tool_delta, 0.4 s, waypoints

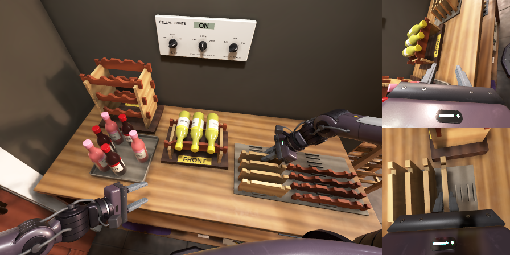R 306 642 378, -48 87 8, 17 0 99, 11. L -162 601 214, 63 54 55, -1 72 -69, 47. Base. Head -12 50. Camera 725, 0 77 64, 100 0 0

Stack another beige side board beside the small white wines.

R550503454494499511489 L500500500 B500500500 E501500
